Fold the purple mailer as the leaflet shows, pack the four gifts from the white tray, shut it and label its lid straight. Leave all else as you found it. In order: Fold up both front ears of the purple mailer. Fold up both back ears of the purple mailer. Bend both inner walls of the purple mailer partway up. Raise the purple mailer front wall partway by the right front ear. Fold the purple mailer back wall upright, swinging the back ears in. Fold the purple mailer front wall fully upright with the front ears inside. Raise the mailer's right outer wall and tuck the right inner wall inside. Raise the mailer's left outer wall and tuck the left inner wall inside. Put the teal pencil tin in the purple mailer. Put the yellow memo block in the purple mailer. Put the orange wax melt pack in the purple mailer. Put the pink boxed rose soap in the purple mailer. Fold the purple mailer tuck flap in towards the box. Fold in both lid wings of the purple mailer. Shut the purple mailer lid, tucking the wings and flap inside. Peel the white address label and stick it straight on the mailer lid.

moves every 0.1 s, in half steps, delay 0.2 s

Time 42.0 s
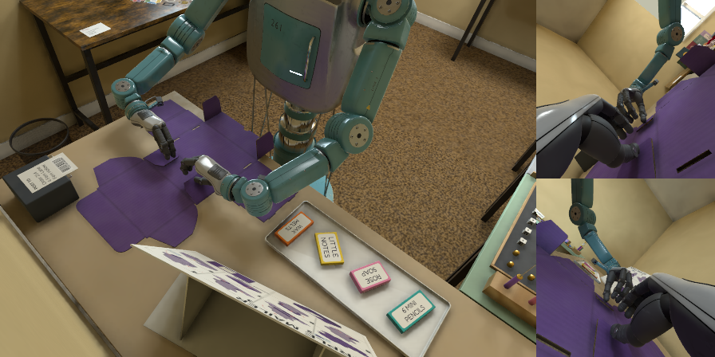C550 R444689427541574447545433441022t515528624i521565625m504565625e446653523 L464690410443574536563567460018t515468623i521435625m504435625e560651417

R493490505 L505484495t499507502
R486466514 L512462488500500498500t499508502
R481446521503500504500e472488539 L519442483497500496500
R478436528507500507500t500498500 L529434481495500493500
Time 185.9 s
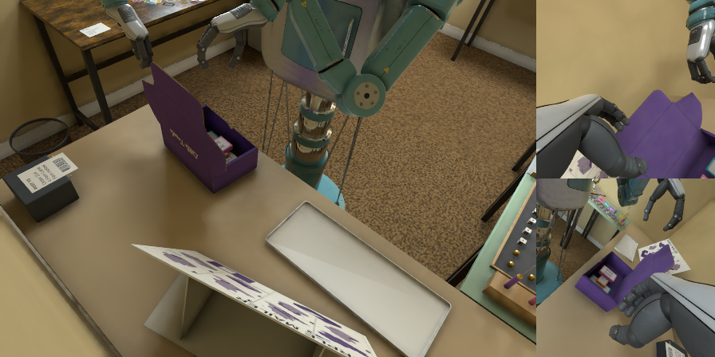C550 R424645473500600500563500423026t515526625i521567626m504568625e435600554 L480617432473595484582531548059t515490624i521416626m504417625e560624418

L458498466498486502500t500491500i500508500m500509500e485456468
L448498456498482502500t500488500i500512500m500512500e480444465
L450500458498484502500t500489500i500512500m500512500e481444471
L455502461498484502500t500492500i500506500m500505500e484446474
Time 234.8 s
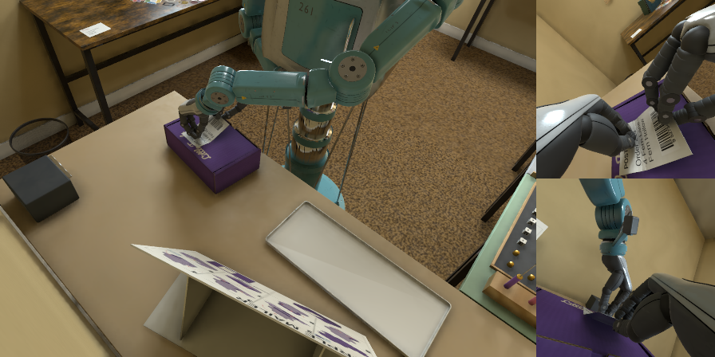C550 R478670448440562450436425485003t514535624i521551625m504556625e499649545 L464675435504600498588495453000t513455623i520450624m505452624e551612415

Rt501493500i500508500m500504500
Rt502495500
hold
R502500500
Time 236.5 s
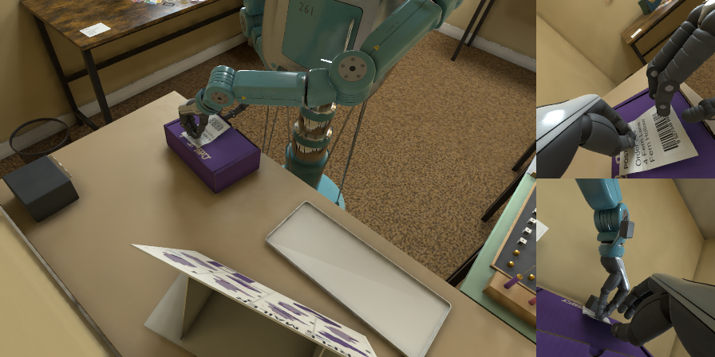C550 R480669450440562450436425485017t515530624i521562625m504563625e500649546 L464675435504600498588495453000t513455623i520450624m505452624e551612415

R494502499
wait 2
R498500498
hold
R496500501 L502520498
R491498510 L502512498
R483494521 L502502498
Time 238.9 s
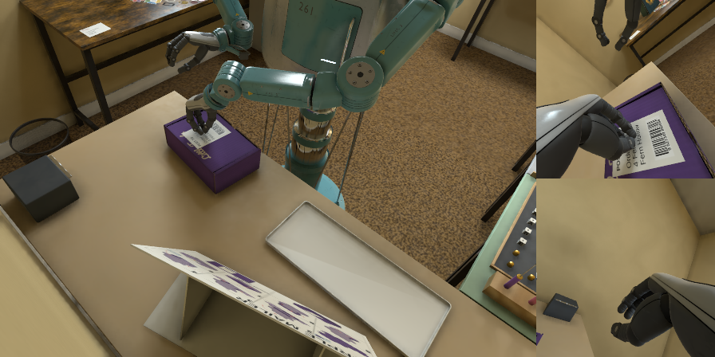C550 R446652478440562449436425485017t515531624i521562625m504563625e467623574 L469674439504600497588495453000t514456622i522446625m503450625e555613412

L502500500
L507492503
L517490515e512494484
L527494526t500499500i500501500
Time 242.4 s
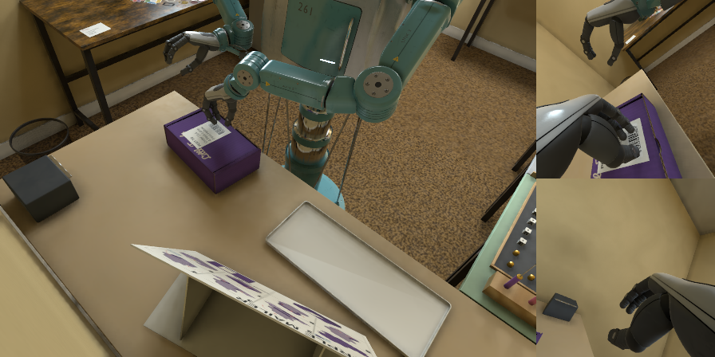C550 R446652479440562450436425485039t515520624i521574625m504574625e468624574 L481669444504600497588495453027t513474624i522432626m503432626e565613404

L573450429e582466454
L573448429i500501500e583464460
L568452436
L542470459
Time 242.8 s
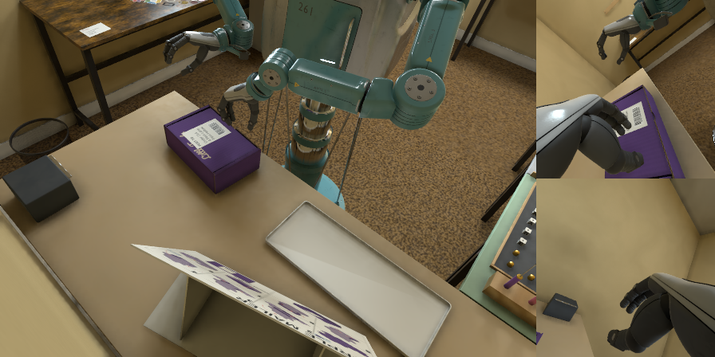C550 R446652479440562450436425485040t515520624i521574625m504575625e468623574 L497657428504600497588495453041t514481624i521425626m504425626e586604391

L515490483
L500500498
hold
hold
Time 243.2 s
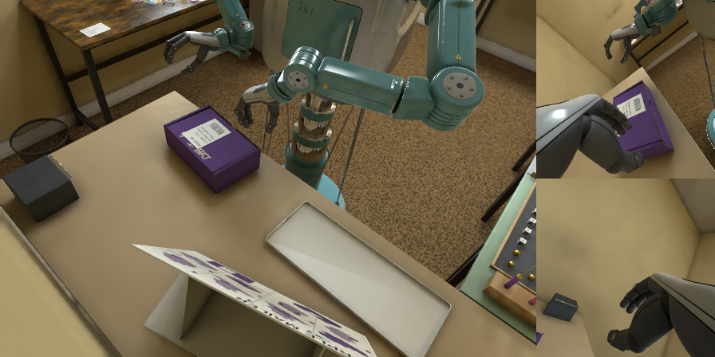C550 R446652479440562450436425485040t515520624i521574625m504575625e468624574 L505652421504600498588495453041t514481624i521426626m504425626e592601389

Lt501500500
hold
hold
hold
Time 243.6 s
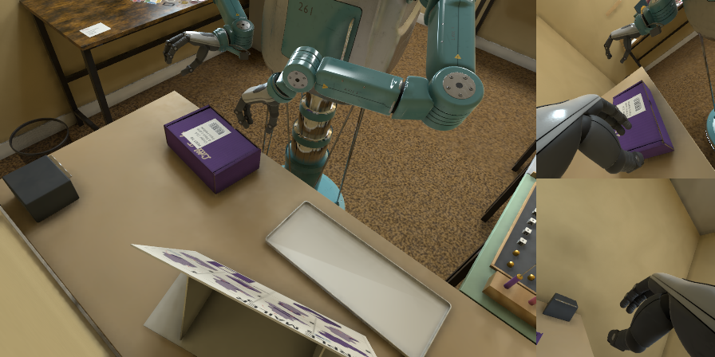C550 R446652479440562450436425485040t515520624i521574625m504575625e468624574 L505652421504600498588495453041t514481624i521426626m504425626e592601389

hold
hold
hold
hold
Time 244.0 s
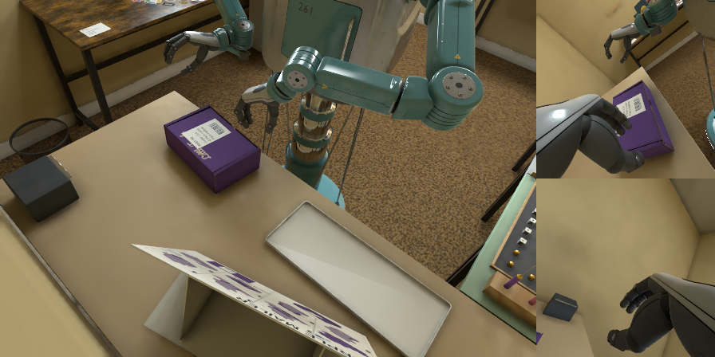C550 R446652479440562450436425485040t515520624i521574625m504575625e468624574 L505652421505600498588495453041t515481625i521426626m504425626e592601389

hold
hold
hold
hold
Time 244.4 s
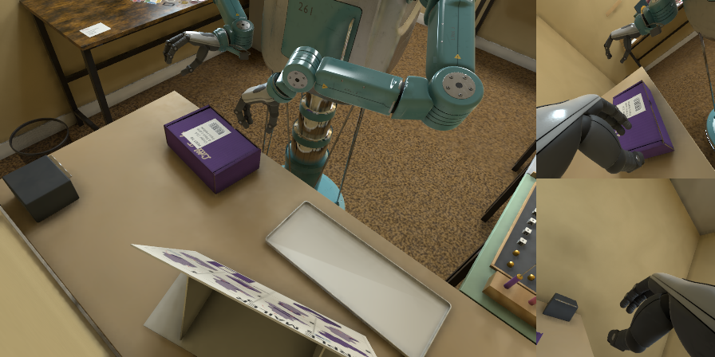C550 R446652479440562450436425485040t515520624i521574625m504575625e468624574 L505652421505600498588495453041t515481625i521426626m504425626e592601389

done
